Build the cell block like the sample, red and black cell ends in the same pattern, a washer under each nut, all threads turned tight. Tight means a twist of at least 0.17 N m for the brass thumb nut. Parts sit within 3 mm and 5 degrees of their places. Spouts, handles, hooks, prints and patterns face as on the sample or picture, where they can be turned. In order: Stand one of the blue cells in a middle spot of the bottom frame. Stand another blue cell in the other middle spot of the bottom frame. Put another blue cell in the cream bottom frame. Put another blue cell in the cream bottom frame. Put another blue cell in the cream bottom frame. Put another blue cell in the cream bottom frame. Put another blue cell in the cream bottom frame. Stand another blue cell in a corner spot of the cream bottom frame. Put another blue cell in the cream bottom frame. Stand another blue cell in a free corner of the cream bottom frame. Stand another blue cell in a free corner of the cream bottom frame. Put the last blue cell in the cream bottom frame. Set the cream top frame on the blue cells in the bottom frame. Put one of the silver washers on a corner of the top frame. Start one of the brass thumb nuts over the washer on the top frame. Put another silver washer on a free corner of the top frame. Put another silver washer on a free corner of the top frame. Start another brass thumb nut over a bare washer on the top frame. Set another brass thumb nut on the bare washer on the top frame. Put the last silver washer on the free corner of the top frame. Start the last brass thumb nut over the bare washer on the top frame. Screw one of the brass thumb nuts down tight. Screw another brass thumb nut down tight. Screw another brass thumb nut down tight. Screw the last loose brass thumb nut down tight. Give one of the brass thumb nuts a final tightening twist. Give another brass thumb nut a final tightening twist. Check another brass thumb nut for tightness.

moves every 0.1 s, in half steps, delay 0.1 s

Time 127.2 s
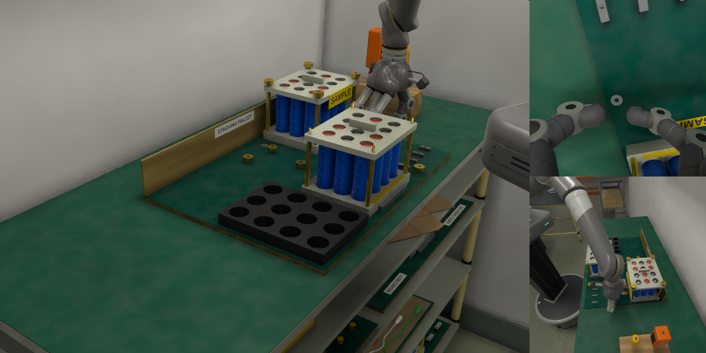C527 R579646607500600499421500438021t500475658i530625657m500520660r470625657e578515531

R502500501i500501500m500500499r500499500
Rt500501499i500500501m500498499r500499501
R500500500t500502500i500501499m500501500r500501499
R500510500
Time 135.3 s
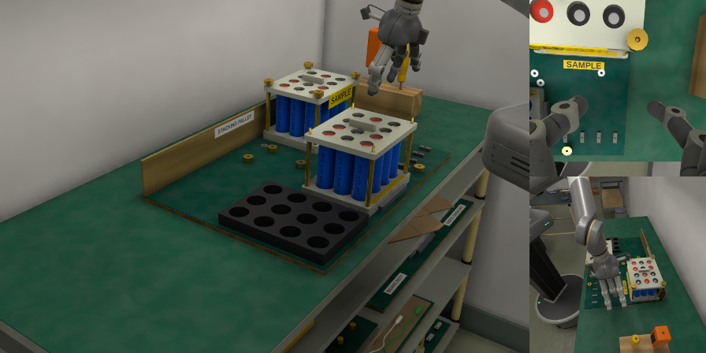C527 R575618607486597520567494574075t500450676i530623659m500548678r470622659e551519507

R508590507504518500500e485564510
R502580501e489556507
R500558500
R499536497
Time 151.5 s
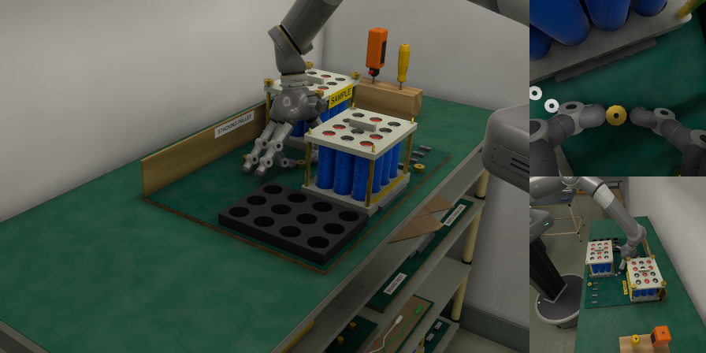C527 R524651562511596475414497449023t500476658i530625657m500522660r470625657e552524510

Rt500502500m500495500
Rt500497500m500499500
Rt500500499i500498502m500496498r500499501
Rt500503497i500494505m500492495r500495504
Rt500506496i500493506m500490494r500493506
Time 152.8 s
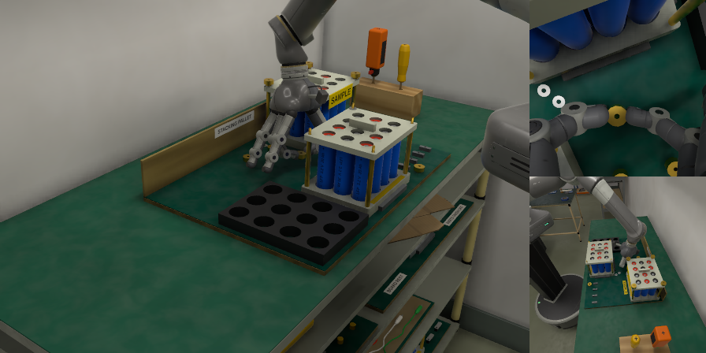C527 R524640562511596475414496449017t500478657i530606671m500518659r470610668e553515507

R503394499498502499500i500495502r500492505e513442478
R509394501498516499500i500497501r500492505
R515400502498536499500i500496502r500493503
R527416505498558499500i500494503r500496502
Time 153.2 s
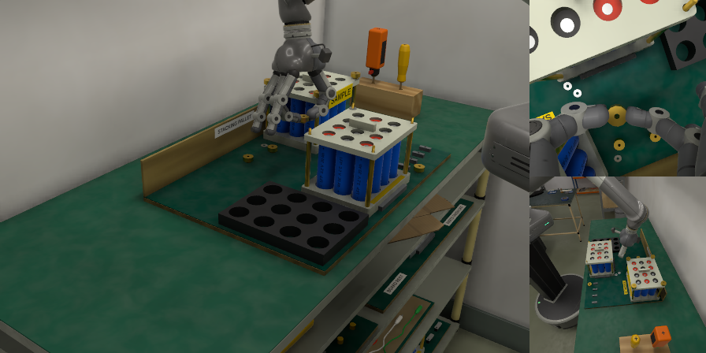C527 R524620563510596475412496453017t500478657i530601673m500518659r470602673e556505503

R537438508498576499500e525452482
R538460506498582499500r500497501e517462480
R539474505498584499500e513466478
R539484505498582499500e512470477
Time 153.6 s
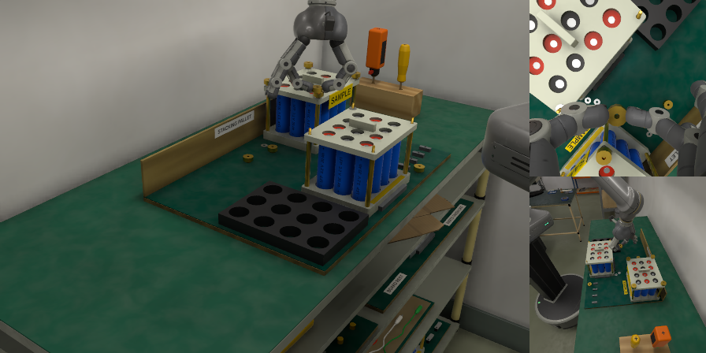C527 R532605564493596473401497512017t500478657i530596676m500518659r470596676e562492498

R538490506500582500500e506474474
R536496505500582500500e502478469
R537500504500582500500e499482467
R537502504500582500500e494486464
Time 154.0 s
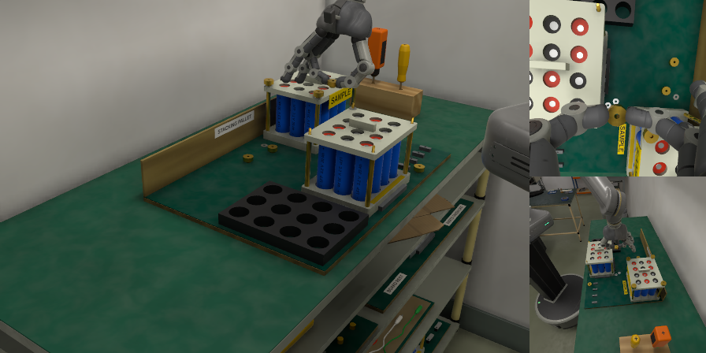C527 R539604565480596481422497563017t500478657i530596676m500518659r470594676e563488493

R537502504500582500500e487490460
R536504503500584500500e482496457
R536508503501582498500e477504456
R534514502499578497500e471512459
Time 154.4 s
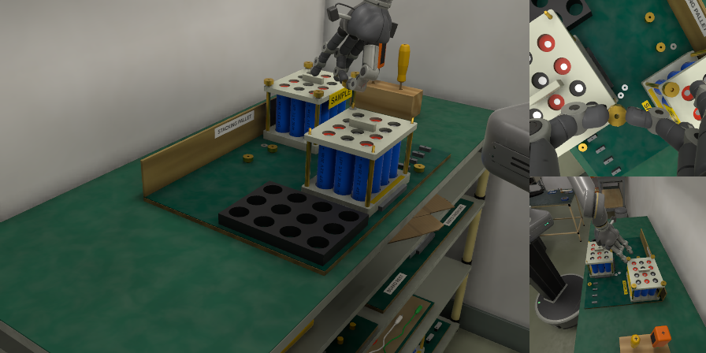C527 R548604566472596499484497599017t500478657i530596676m500518659r470594676e559486483

R530518501500570500500e468520464
R521522503500550500500
R513522501500528500500
R506514501501512498500
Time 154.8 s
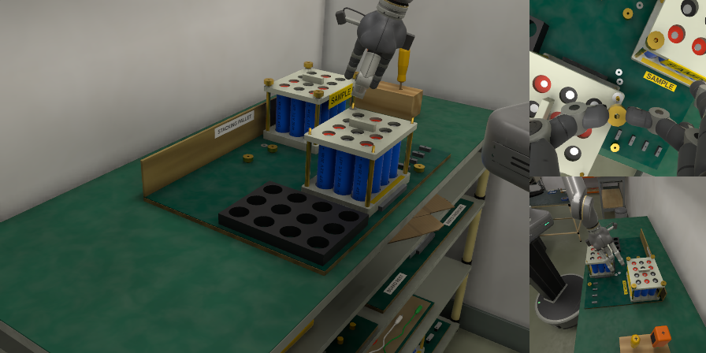C527 R554609567474596511529497596017t500478657i530596676m500518659r470594676e553491478

hold
hold
hold
R488508505
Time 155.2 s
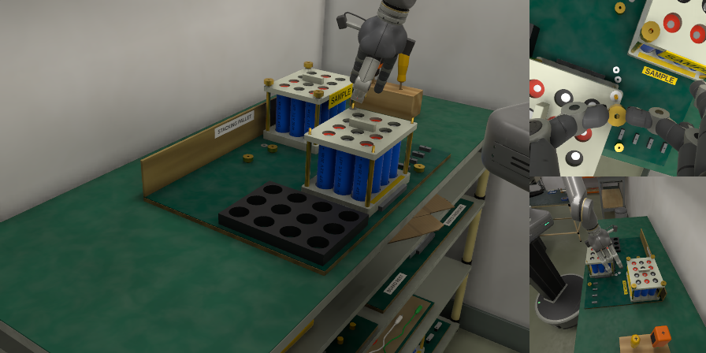C527 R554610567475596512532496595017t500478657i530596676m500518659r470594676e553491477

R478516506
R481518505
R492516502
R500516500
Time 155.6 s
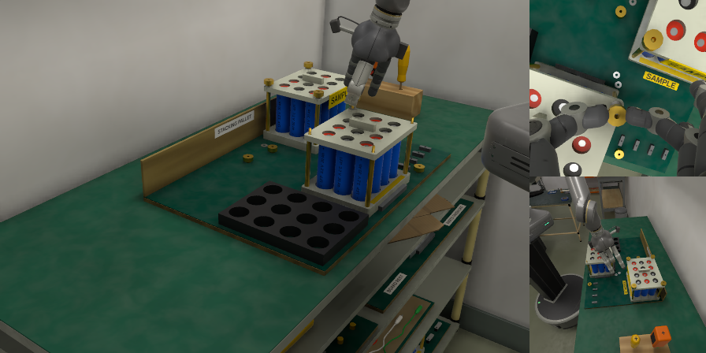C527 R551613568476596512531497595017t500478657i530596676m500518659r470594676e551494478

R500516500
hold
R500502500
hold
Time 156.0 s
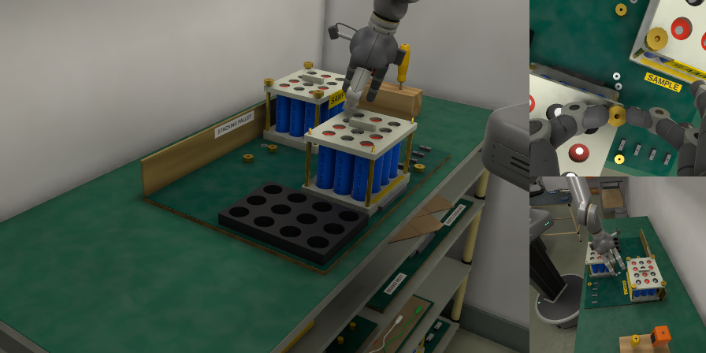C527 R550615568475596512531496595017t500478657i530596676m500518660r470594676e550495479

hold
Rt500503499m500494498
Rt500500501m500499500
Rt500498500m500501500
Rt500497500m500503500
Rt500496500m500504500
Rt500494501i500508496m500506500r500509496
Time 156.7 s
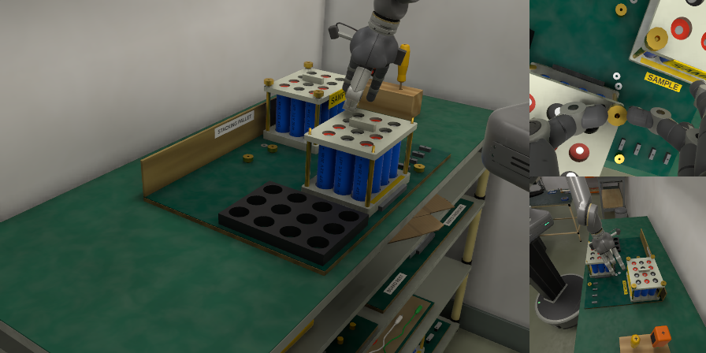C527 R550615568475596512531496595022t500476657i530596676m500521660r470594676e550495479

Rt500496500i500517490r500517491
Rt500498500i500520487r500517491
Ri500516489r500516490
Ri500513490r500515489
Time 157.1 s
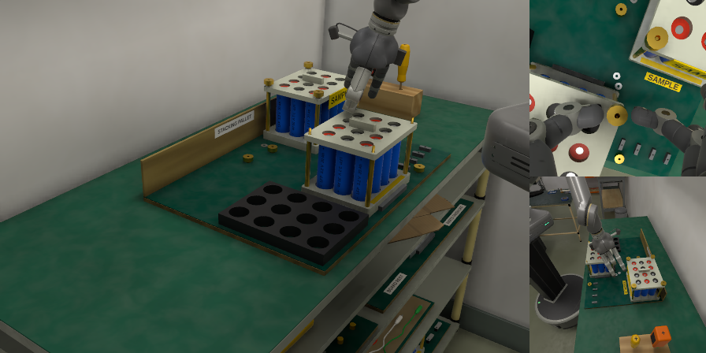C527 R551616568475596512531496595031t500472657i530612667m500526660r470610668e550495479

Ri500510493r500511491
Rr500508493
Ri500504497
hold
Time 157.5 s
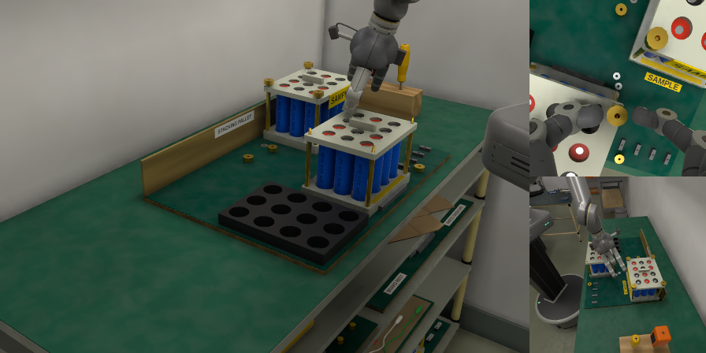C527 R550616568475596512531496595031t500472657i530624657m500526660r470623658e550495479

hold
R500482500t500492501m500508500
R498462499500492500500t500488507m500517512
R492440498500470500500t500480517m500519516e528462496
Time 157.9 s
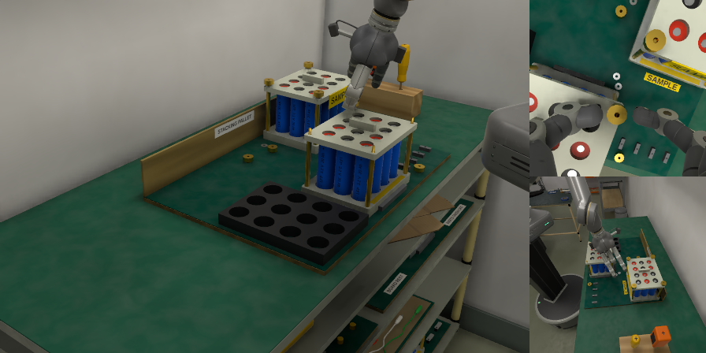C527 R550612568475596511529496596042t500467659i530625657m500533663r470624657e552493478

R484428495500448500500t500475516m500526515e542452504
R478438494500430500500t500472511m500526507e547454519
R475456492500418500500t500471505m500526503e542468532
R474472494500416500500e533482538
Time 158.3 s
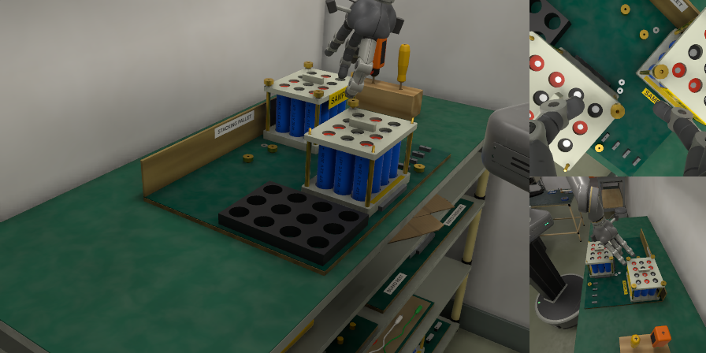C527 R546599566473596499480495598104t500437676i530625657m500564678r470624657e561484481

R471482494500416500500m500509500e526492539
R470488492500416500500e520500537
R470492492500416500500e514506536
R471498490500416500500e508510533
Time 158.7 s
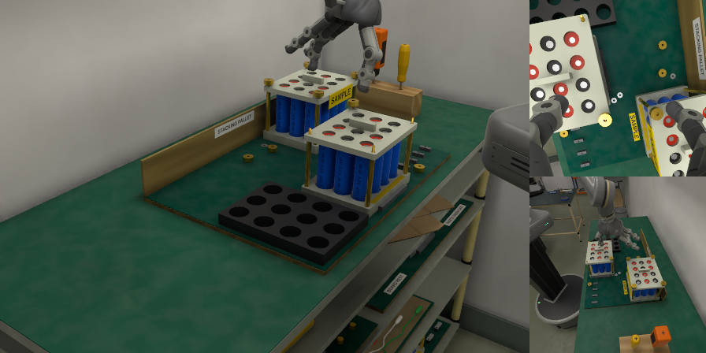C527 R539596564479596483424495565124t500426676i530625657m500573678r470624657e565483489

R471502490502416501500e503514530
R470504492501416503500e498518527
R470508492499416502500e492522525
R471518490500416500500e489524522
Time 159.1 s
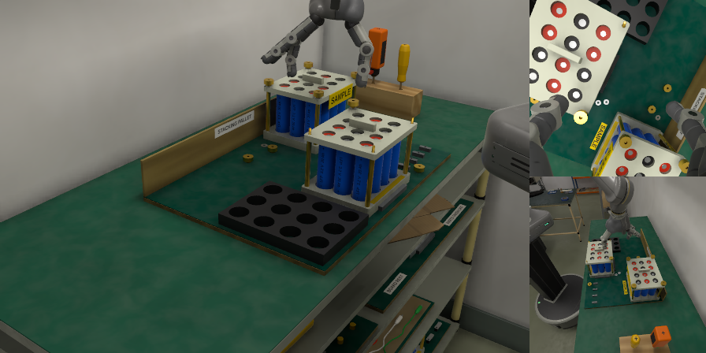C527 R534596562491596475401494514124t500425676i530625657m500573678r470624657e566485494

R469526489502416501500e485526517
R470542487499418502500e480534514
R472558488499422502500
R479582492500440500500
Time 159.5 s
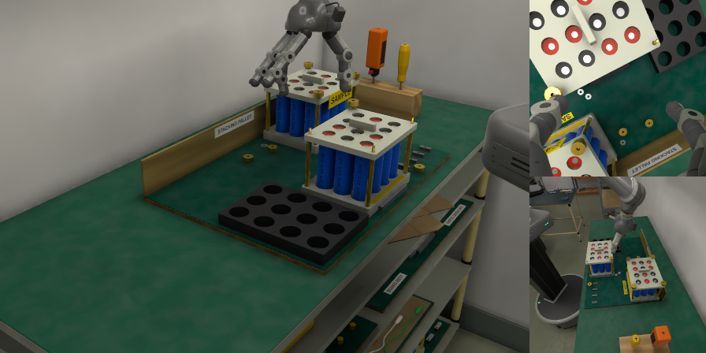C527 R527606559509596474416493446125t500425676i530625657m500573678r470624657e561494499

R486596496502462501500
R492600498502482501500e473552514
R498592499e477548514
R501568498e486534512
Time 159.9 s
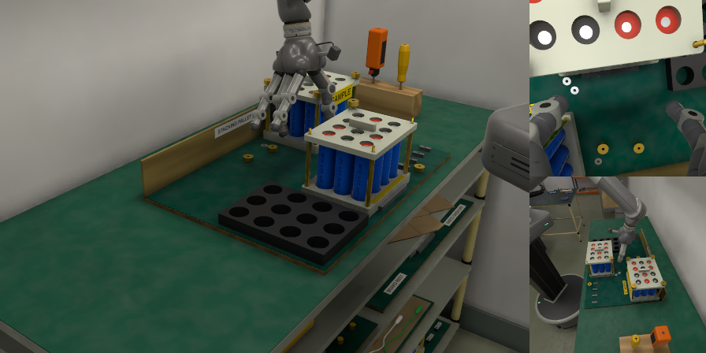C527 R525627559514596476428493431125t500425676i530625657m500573678r470624657e555506503

R502542501e493520508
R500518500e496510502
R500504500
hold
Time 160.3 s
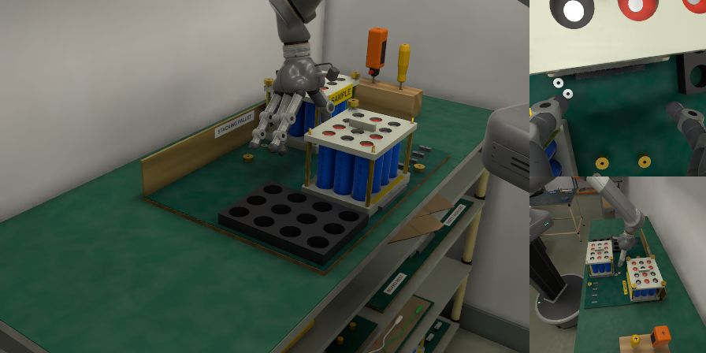C527 R525633559513596477428493431125t500425676i530625657m500573678r470624657e554509504

hold
R503516499
R504534498
R505552496
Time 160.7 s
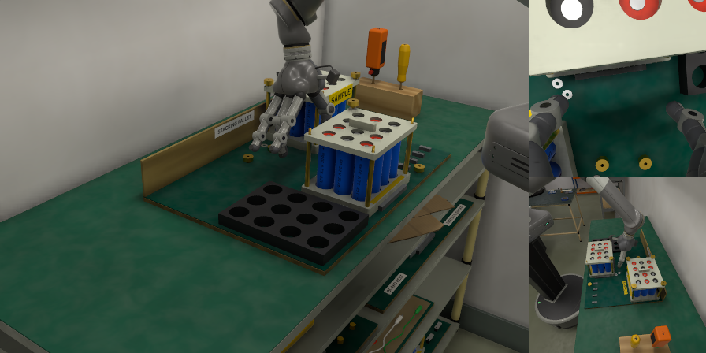C527 R526636559513596477428494431125t500425676i530625657m500573678r470624657e554510505

R503556495
R500542496
R497524498
R490510497
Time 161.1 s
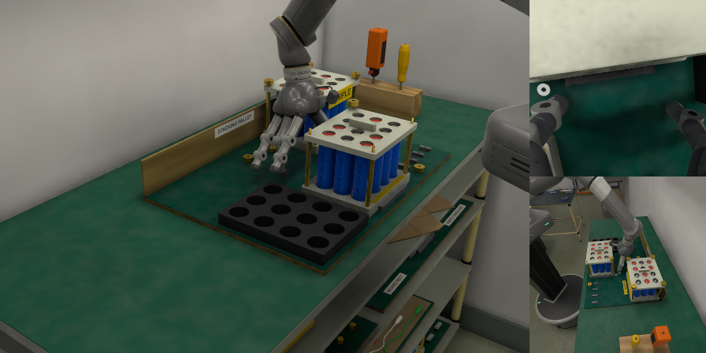C527 R526645558513596477428493431125t500425676i530625657m500573678r470624657e553516506

R480502495
R469500493e488514493
R465500493e487516490
R463500492e488516493
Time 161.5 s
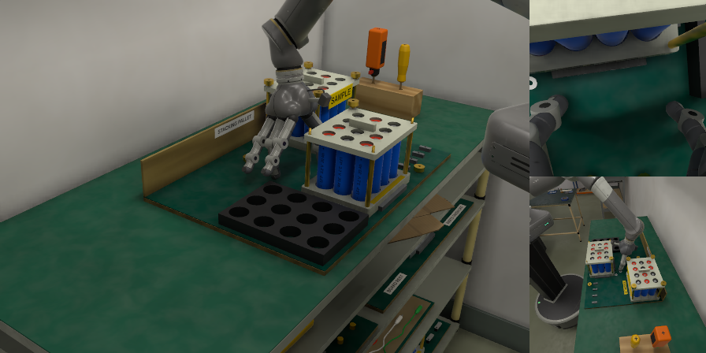C527 R520646556513596477427494431125t500424676i530625657m500573678r470624657e550518505

R463500492e490516494
R463500492
R461500491
R461500491
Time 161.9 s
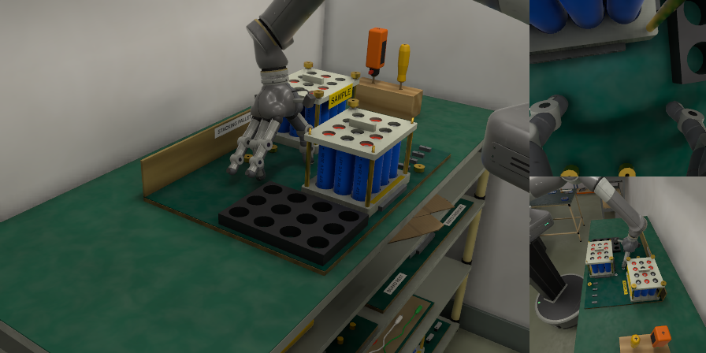C527 R511646555513596477427494431125t500424676i530625657m500573678r470624657e548522504

R463500492
R466500494
R473500495
R479500497
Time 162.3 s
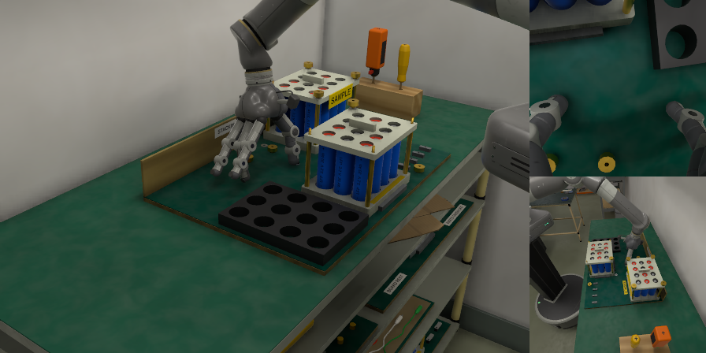C527 R505646553514596477428494431125t500424676i530625657m500573678r470624657e547526503

R488498497
R496490500
R499480502
R498462503
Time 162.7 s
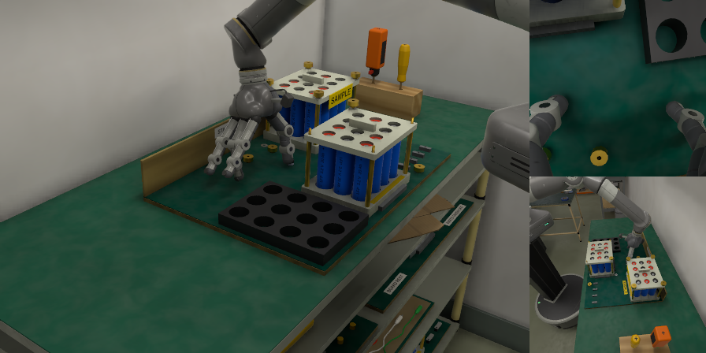C527 R502643553513596477427494431125t500424676i530625657m500573678r470624657e546526503

R497448505
R497450505
R498464503e501486494
R499480502e499494495
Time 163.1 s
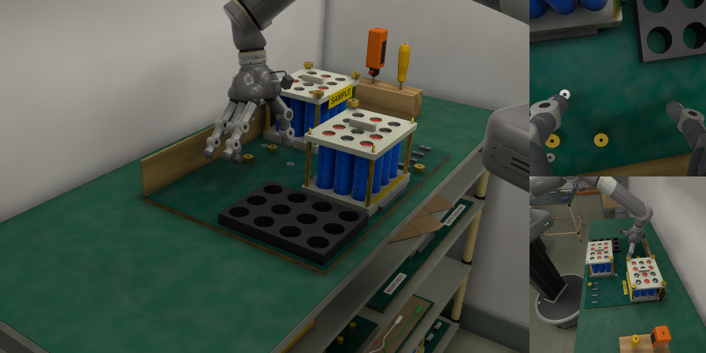C527 R502634554513596477427493432125t500424676i530625657m500573678r470624657e548521502

Re498500499
R500500500
hold
R502502501498500499500t500497500m500503500
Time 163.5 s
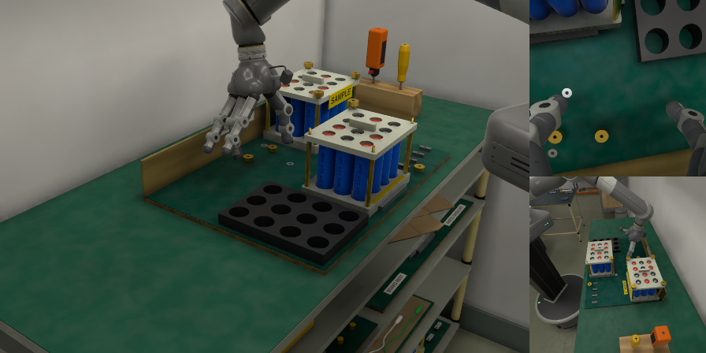C527 R501633554513596477427493431125t500424676i530625657m500573678r470624657e547520502

R514510504494504494500t500493500m500511500
R528520507490510489500t500488501m500515500
R546532513483518485500
R558540516478522482500
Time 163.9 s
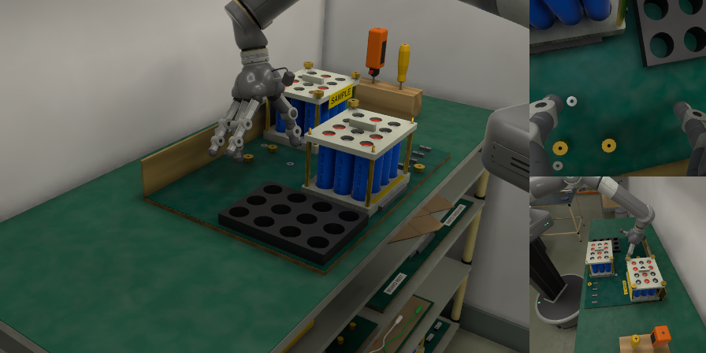C527 R507637555518593469422494438150t500414677i530625657m500587678r470624657e549528507

R552534515481518484500t500495499
R534524509486512489500
R515510502
hold
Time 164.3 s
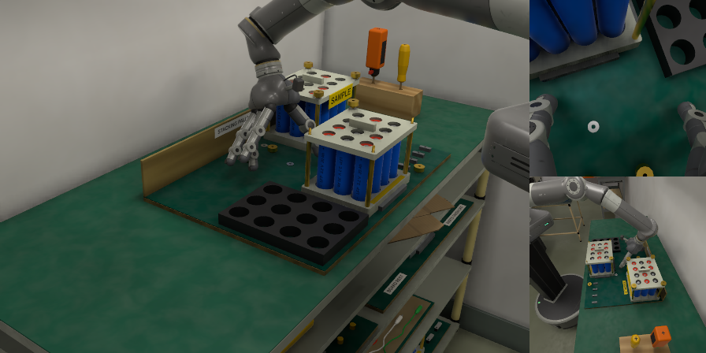C527 R515642557522588457416495446152t500410676i530625657m500589678r470624657e552537514

hold
R517504503
R531508507
R540510507
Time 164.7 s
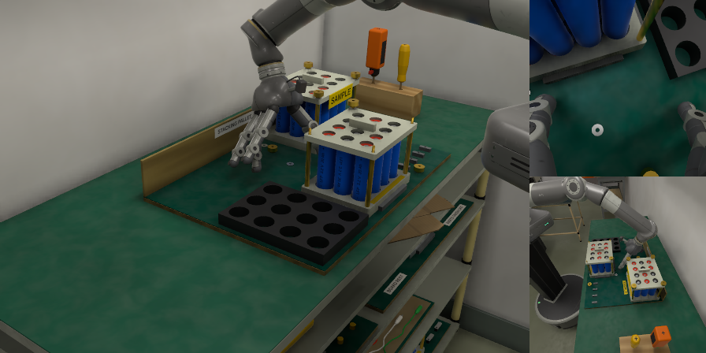C527 R518643558522587457416495446152t500409676i530625657m500589678r470624657e552538515

R540510507
R530512504e499496502
R515510502
R500508500
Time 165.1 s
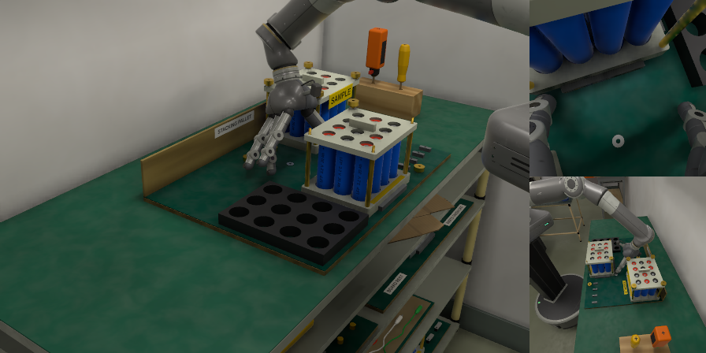C527 R525646559522587457416494446152t500409676i530625657m500589678r470624657e553535516

R491504499
R483502497
R477500496
R470500492
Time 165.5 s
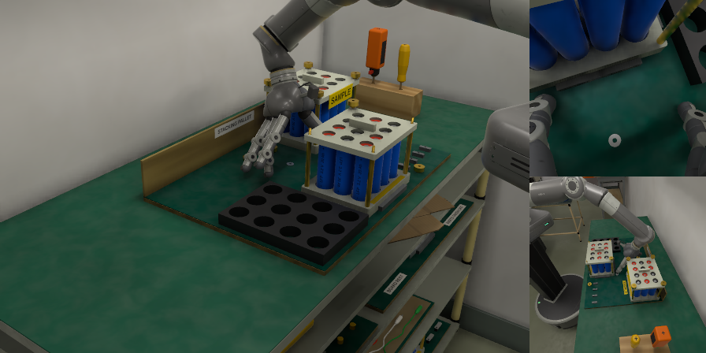C527 R522646558522587457416495446152t500409676i530625657m500589678r470624657e553537516

R466500487
R465500484
R465500484
R465500484
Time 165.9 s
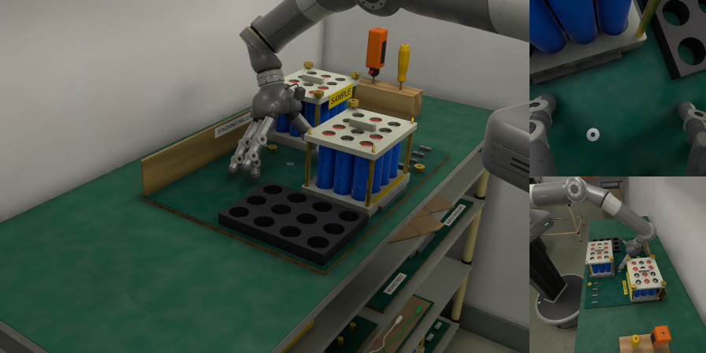C527 R514646555522587457416495446152t500409676i530625657m500589678r470624657e551541514

R465500484
R466500482
R465500484
R464500483
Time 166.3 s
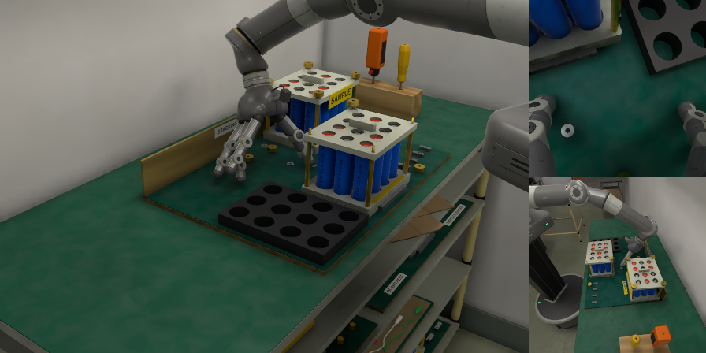C527 R506646552522588457416495446152t500409676i530625657m500589678r470624657e550545513

R465500484
R465498484
R466500482
R465500484
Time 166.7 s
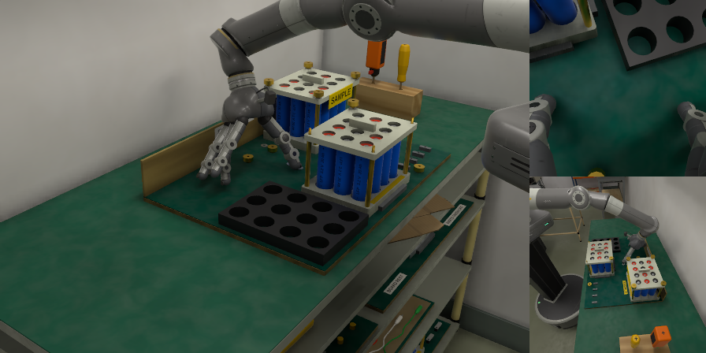C527 R499646548522588457416495446152t500409676i530625657m500589678r470624657e549552512

R467500485
R474500489
R484500493e519574511
R493500496e517556510
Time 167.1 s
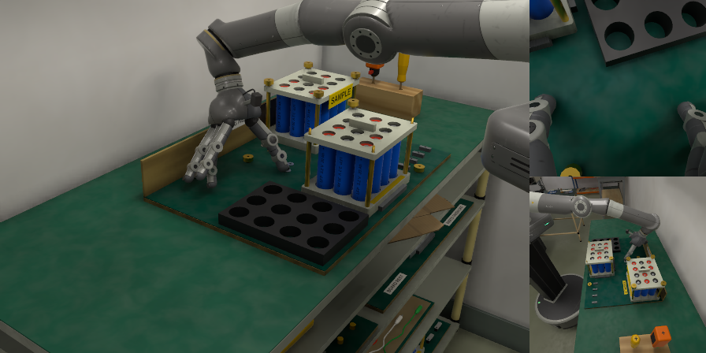C527 R493646546522588457416495446152t500409676i530625657m500589678r470624657e551563513

hold
hold
R500500500
hold
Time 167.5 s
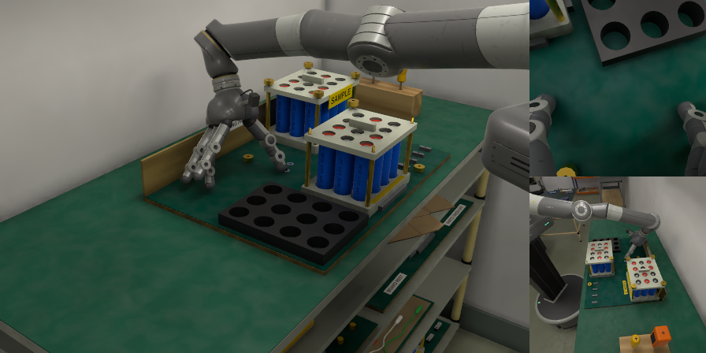C527 R492646545523587457416495446152t500409676i530625657m500589678r470624657e552567514

R502498501e490486494
R502492501e480470486
R502484501e479464485
R500478500t500505500m500496500e482464487
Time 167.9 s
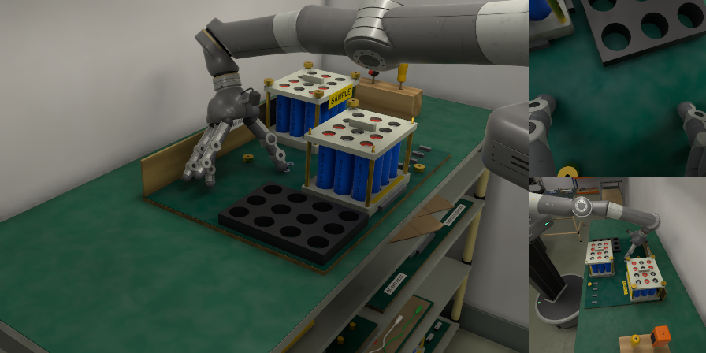C527 R493644545522587457416495446152t500409676i530625657m500589678r470624657e550562511

R502472501t500513500m500488500
R501466498m500488500
R500458500501502498500t500511500m500489500
R505458503503504499500t500507500m500489500
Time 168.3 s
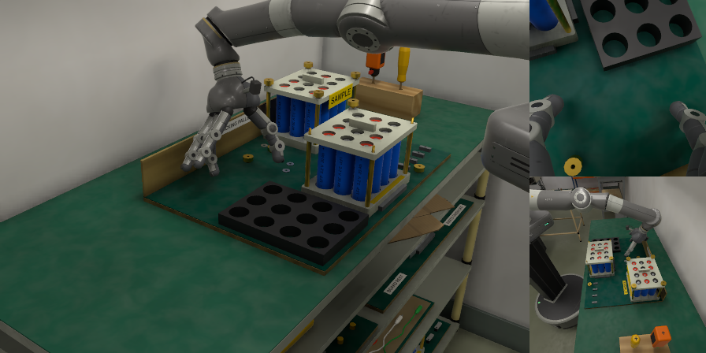C527 R493637545522588457416495447131t500421676i530625657m500576678r470624657e547553508

R509458505503506502500t500506500m500489500
R513458505507508504500t500506500m500489500
R522470511513514505500t500507500m500489500
R529482515518520506500t500507500m500488500
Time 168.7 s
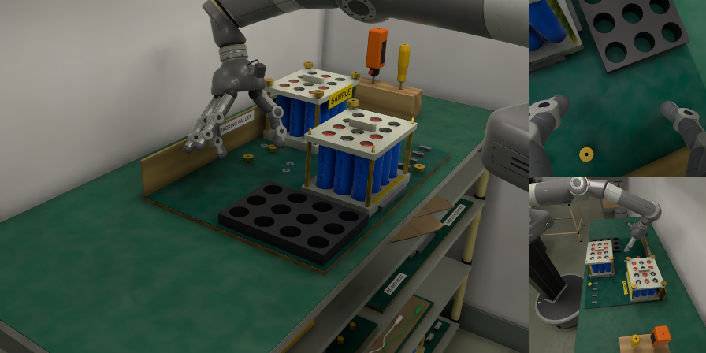C527 R495629547517590460413495451114t500427676i530625657m500564678r470624657e544541503

R532498517519524507500t500508500m500488500e486436450
R534512518520526505500t500509500m500488500
R532524517520524505500t500509500m500488496
R529528515519522504500t500509500m500488491
